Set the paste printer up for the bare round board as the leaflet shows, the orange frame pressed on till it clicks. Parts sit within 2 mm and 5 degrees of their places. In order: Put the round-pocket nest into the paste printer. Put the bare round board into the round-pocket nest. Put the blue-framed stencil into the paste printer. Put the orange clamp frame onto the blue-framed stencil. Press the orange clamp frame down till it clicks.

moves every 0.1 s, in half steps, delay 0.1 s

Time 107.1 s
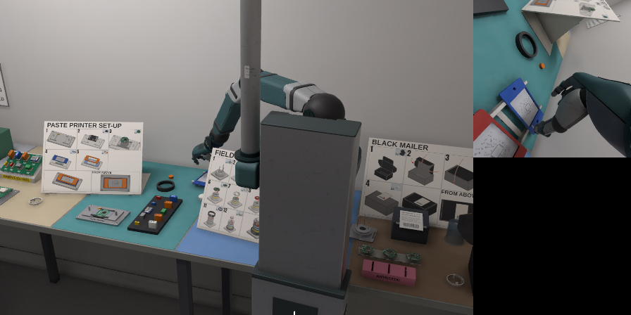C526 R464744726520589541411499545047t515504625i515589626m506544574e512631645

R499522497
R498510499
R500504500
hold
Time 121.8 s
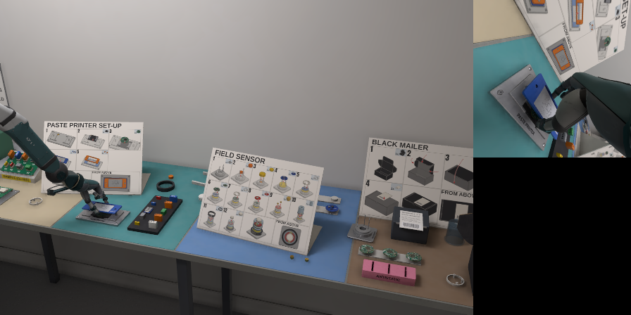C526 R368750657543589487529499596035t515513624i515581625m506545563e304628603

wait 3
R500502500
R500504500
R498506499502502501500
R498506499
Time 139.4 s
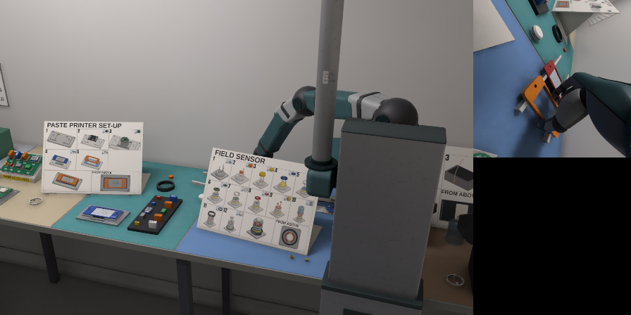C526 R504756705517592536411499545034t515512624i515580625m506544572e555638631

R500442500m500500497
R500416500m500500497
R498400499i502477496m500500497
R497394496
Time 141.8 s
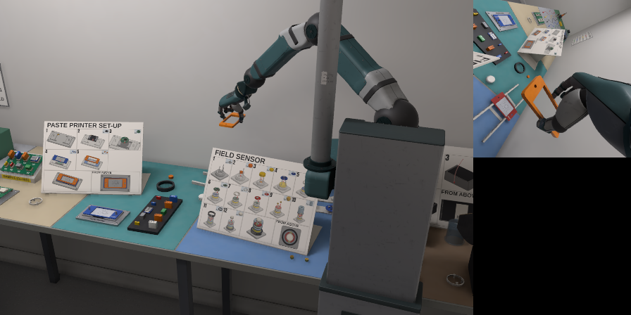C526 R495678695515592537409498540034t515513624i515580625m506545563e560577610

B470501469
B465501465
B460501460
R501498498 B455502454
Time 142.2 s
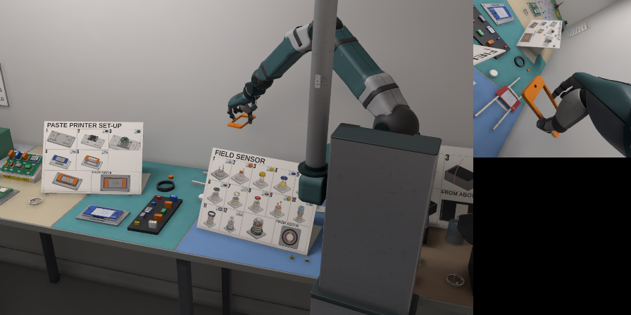C526 R505678692519592535413498549034t515513624i515580625m506545563e561577600

B451502448
B447503445
R500500500 B444503441
B441503438
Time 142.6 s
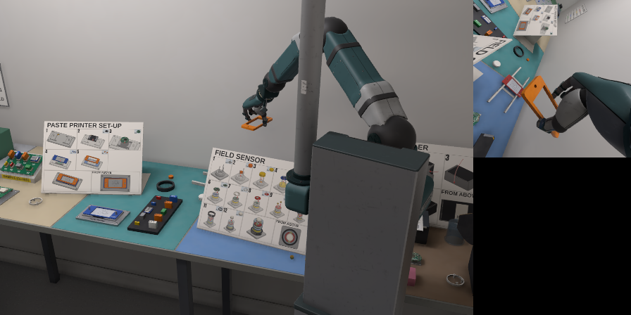C526 R521677685524592532422498563034t515513624i515580625m506545563e561577585

B438504435
B435504431
B432505430
B430505428
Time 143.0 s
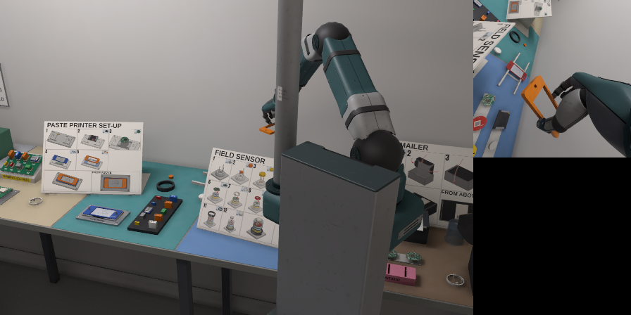C526 R538678673530592526437498577034t515513624i515580625m506545563e557577566

R501500498 B429505426
B428505425
R502500501 B427506423
B426506423
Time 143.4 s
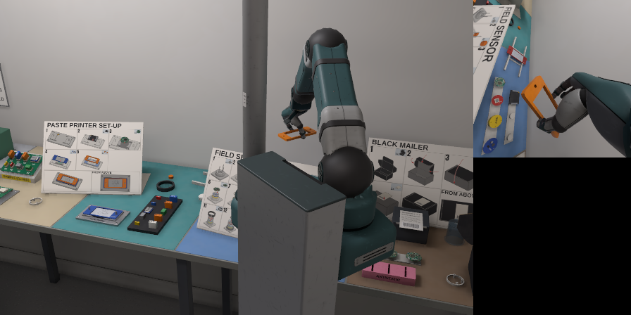C526 R555678655535592519456498590034t515513624i515580625m506545563e549577547

B426506424
B427506425
B427506425
B428506427
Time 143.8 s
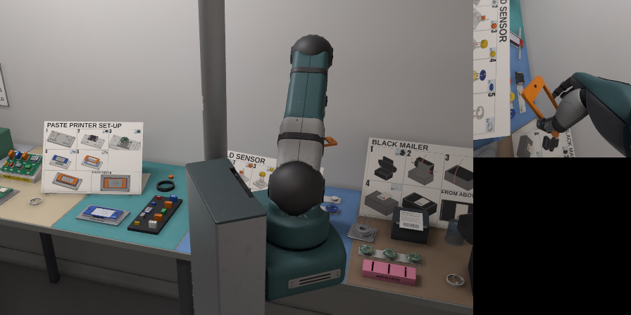C526 R568678633539592510479498598034t515513624i515580625m506545563e536577530

B430505429
B432505431
B434505432
B436505435
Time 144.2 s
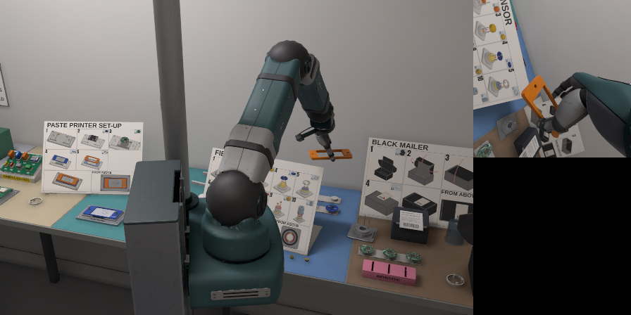C526 R573677613540592502499498600034t515513624i515580625m506545563e524577520

B439504440
B443504444
R499500502 B446503447
B449503452
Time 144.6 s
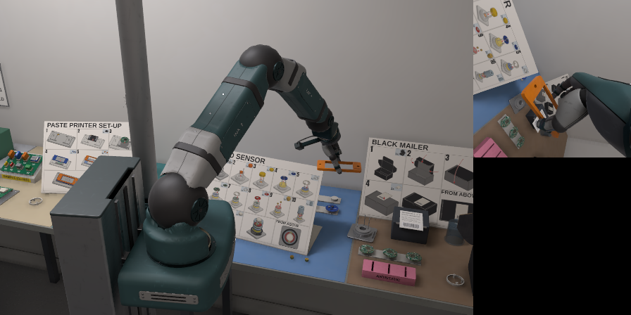C526 R576677590540592493521498598034t515513624i515580625m506545563e505577509

B453502456
B458502460
B463502465
R503500499 B467501470
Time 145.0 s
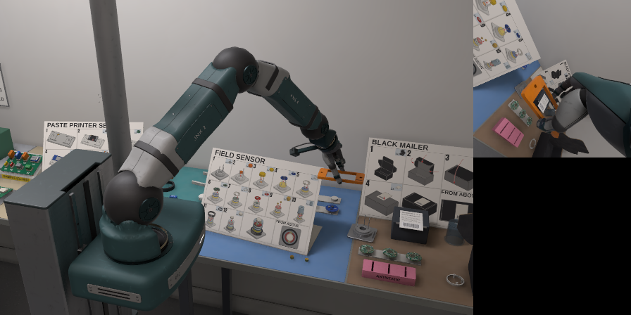C526 R574677577538592488534498594034t515513624i515580625m506545563e495577506

B472501476
B477501480
R500500500 B482500485
R502500501 B487500490
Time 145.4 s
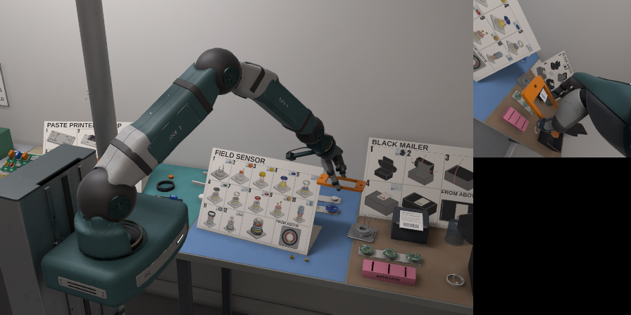C526 R571677567537592484543498590034t515513624i515580625m506545563e485577504

B492500493
hold
B497500499
B492500499
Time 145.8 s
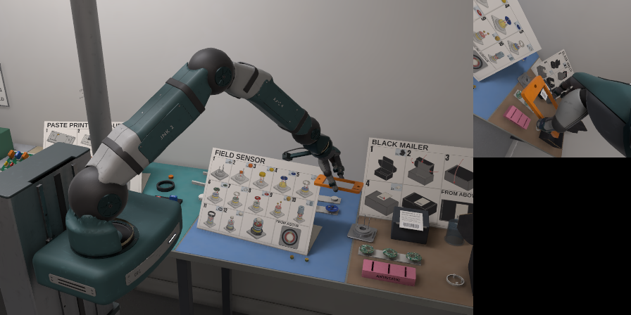C526 R570677566537592484544498590034t515513624i515580625m506545563e483577505

B485500500
R495498502 B479500503
B473500507
B468500509
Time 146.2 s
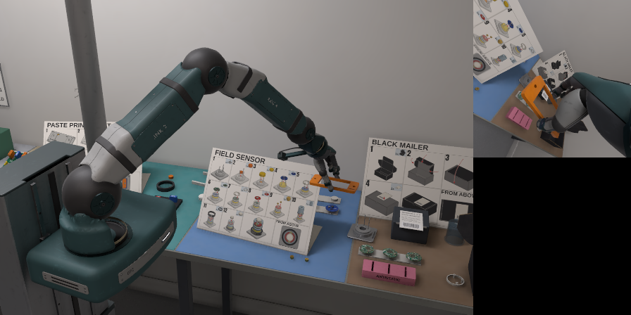C526 R564677568536592484544498590034t515513624i515580625m506545563e475577508

B463499510
B458499510
B453499509
B448499509
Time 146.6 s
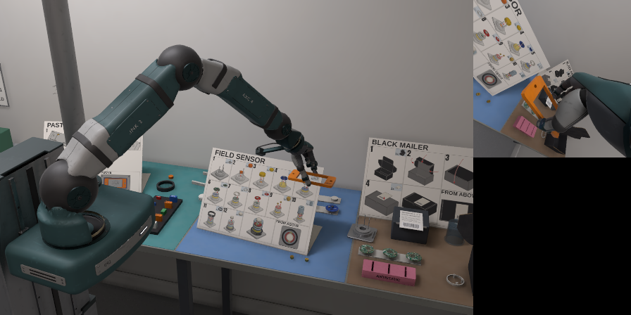C526 R547678578537592484543498590034t515513624i515580625m506545563e458577517

B444499510
B441499510
B438499509
B434499509
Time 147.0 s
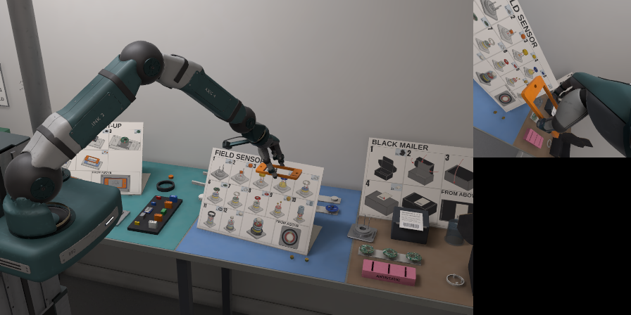C526 R521678592537592485540498591034t515513624i515580625m506545563e434577528

B431498509
B430498510
B429499507
B427499506
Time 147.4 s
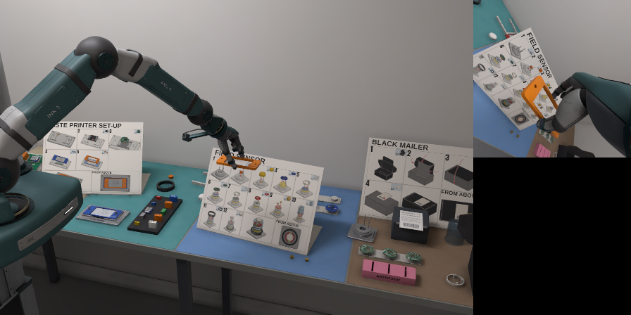C526 R490677608538592486538498593034t515513624i515580625m506545563e404577541

B426499508
B426499509
B427499508
B428499508
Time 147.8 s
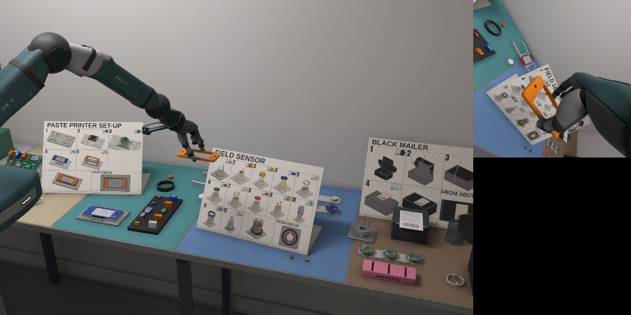C526 R457677622538592487535498594034t515513624i515580625m506545563e372577554

B430499508
B431499508
B433499507
B436499507
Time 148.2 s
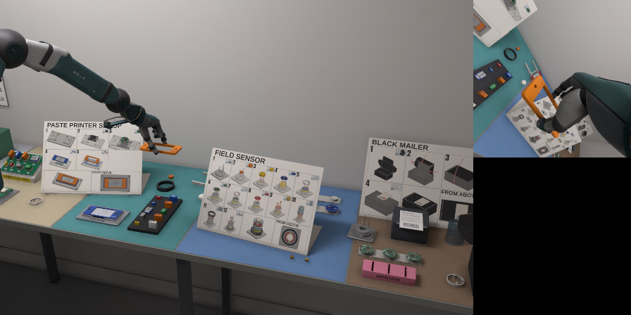C526 R424678636538592488533498594034t515513624i515580625m506545563e343577565

B440499507
B443499506
B447499505
B451499504
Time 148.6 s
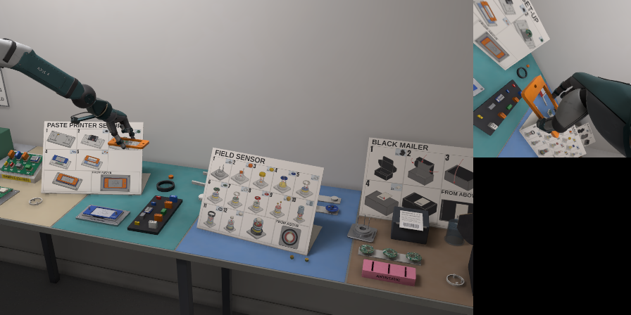C526 R397677646539592489530498595034t515513624i515580625m506545563e317577574

B456500504
B461500503
B466500504
B471500504
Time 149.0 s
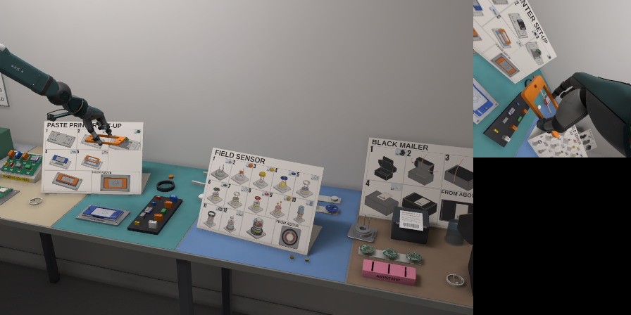C526 R379677652539592490529498596034t515513624i515580625m506545563e303577578

B477500503
B483500503
B489500502
B495500502
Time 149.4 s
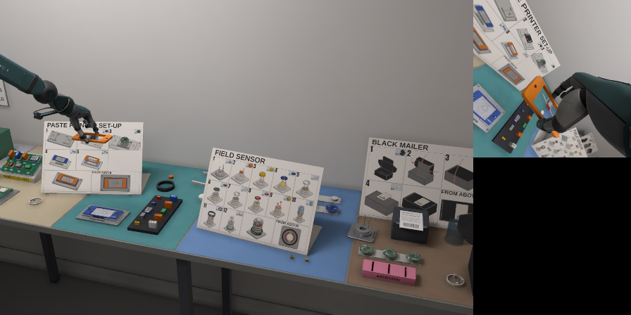C526 R367677656539592490529498596034t515513624i515580625m506545563e292577582

hold
hold
hold
hold
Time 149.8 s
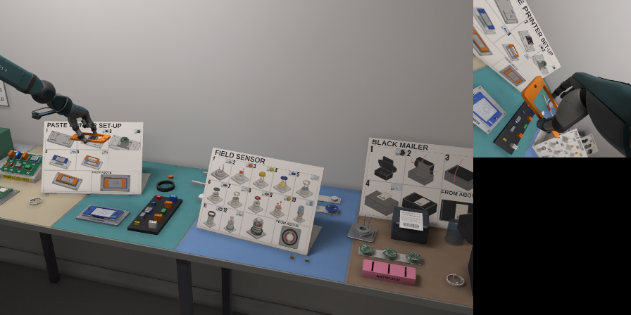C526 R367678657539592490528498596034t515513624i515580625m506545563e292577582

R502526501 B500500500
R504556500501502503500
R506580501
R502594501
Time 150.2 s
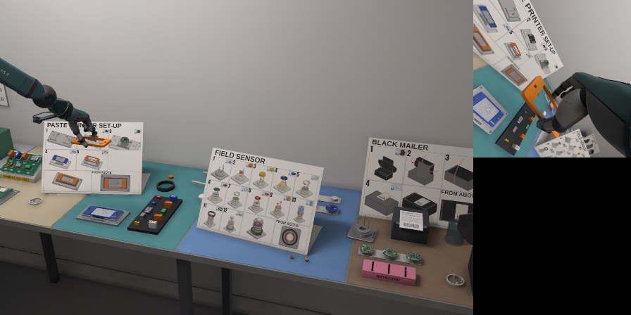C526 R367686657538592490529499596034t515513624i515580625m506545563e295583585

R500598500500502500500
R501600498
R503600499
R500600500500500500500
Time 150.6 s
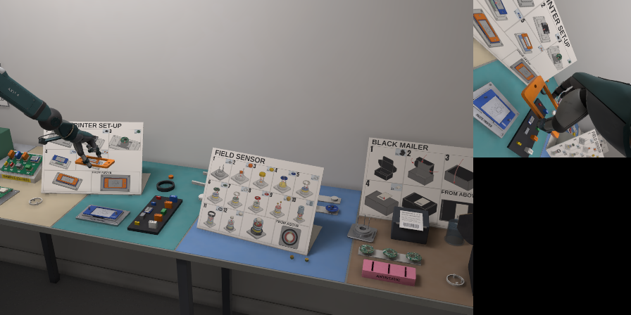C526 R368707657537592489530499595034t515513624i515580625m506545563e300598589

R500600500
R500598500
R500596500
R498590499
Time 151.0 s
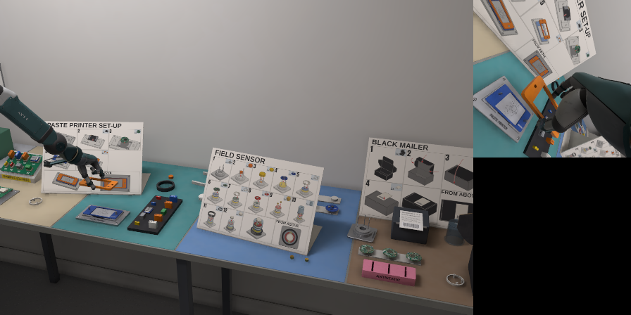C526 R368729657537592489530499595034t515513624i515580625m506545563e303616593

R498576499
R497560501
R499546502
R500534500
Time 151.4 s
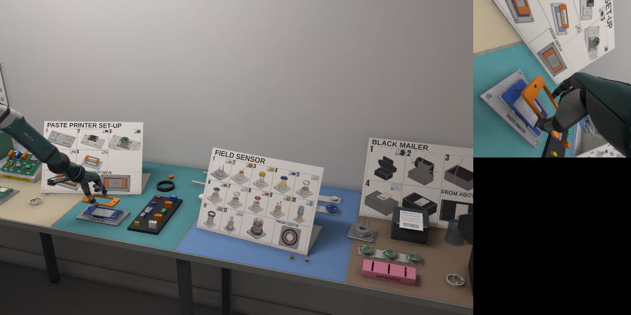C526 R368745657537592489530499595034t515513624i515580625m506545563e303629593

R500520500
R498510499
R498504499
hold
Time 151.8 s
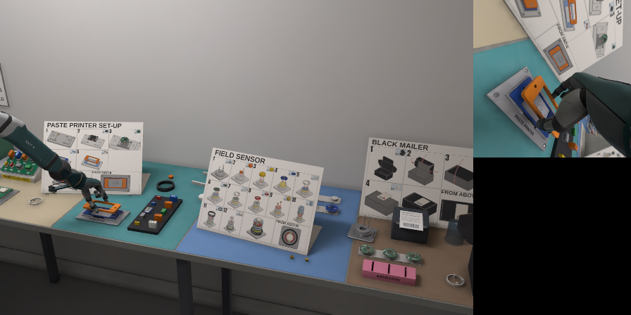C526 R368749657537592489530499595034t515513624i515580625m506545563e303633593

R500500500
hold
hold
R500502500
R500504500
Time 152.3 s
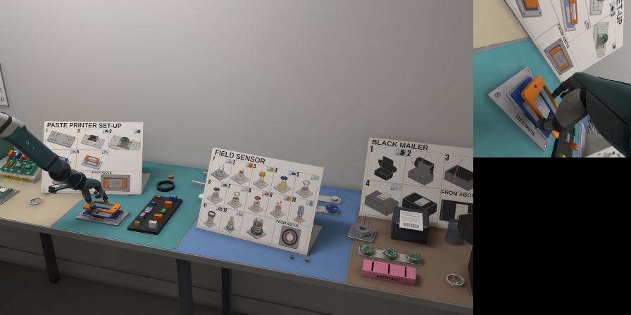C526 R368750657537592489530499595034t515513624i515580625m506545563e303633593

R500506500
R500506500
R500506500
R500508500
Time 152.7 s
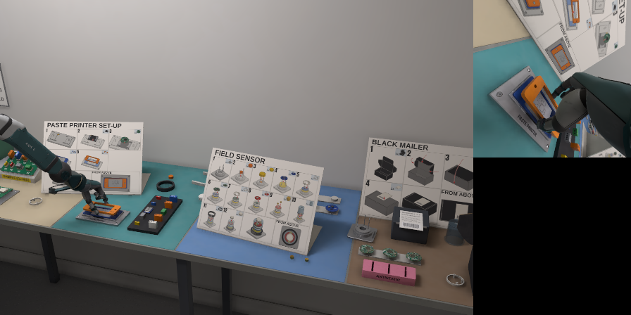C526 R368751657537592489530499595034t515513624i515580625m506545563e303635593

R500510500
R501510498
R500508500
R500506500
